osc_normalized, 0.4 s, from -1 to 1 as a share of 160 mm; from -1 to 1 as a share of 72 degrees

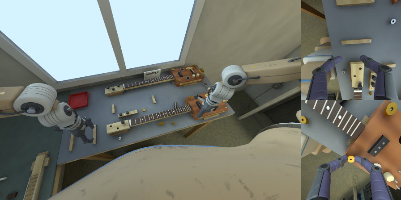R 264 -386 66, 0 0 -100, 56 -83 0, 13, tips 0 -15 146, 0 15 146. L 296 250 102, 0 0 -100, 100 0 0, 47, tips 0 32 146, 0 -32 146. Base. Head -14 57. Camera 83 -18 647, 52 -13 -84, -25 -97 0

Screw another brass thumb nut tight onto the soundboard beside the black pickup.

[0.003, 0.004, 0.001, 0.001, -0.005, -0.510, 1.00, 0.000, 0.063, -0.043, 0.000, -0.084, -0.063, 0.000, 0.000, 0.000, 0.000, 0.000, 0.000, 0.25, 0.000, 0.000, 0.000, 0.000, 0.000, 0.000, 0.000, 0.000, 0.000, 0.000, 0.000]
